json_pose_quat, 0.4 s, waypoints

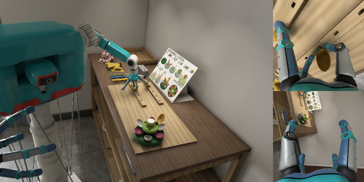R 490 -176 429, -7 97 -24, 92 15 37, 126, tips 0 -73 123, 72 0 123, 0 72 123, -72 0 123. L 14 670 60, 8 17 -98, 89 -45 -1, 40, tips 0 26 123, 93 0 111, 0 -27 123, -96 0 109. Base. Camera 863 -262 769, -58 64 -51, 71 70 8
{"right": {"position": [0.490, -0.176, 0.429], "rotation": [0.360, -0.417, -0.669, -0.499], "gripper": 0.126, "thumb": [0.000, -0.073, 0.123], "index": [0.072, 0.000, 0.123], "middle": [0.000, 0.072, 0.123], "ring": [-0.072, 0.000, 0.123]}, "left": {"position": [0.014, 0.670, 0.060], "rotation": [0.051, -0.849, -0.520, -0.076], "gripper": 0.040, "thumb": [0.000, 0.026, 0.123], "index": [0.093, 0.000, 0.111], "middle": [0.000, -0.027, 0.123], "ring": [-0.096, 0.000, 0.109]}, "base": [0.000, 0.000, 0.000]}

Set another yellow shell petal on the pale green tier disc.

{"left": {"position": [0.015, 0.672, 0.049], "rotation": [0.045, -0.852, -0.517, -0.075], "gripper": 0.029, "thumb": [0.000, 0.020, 0.123], "index": [0.096, 0.000, 0.108], "middle": [0.000, -0.023, 0.123], "ring": [-0.095, 0.000, 0.110]}}
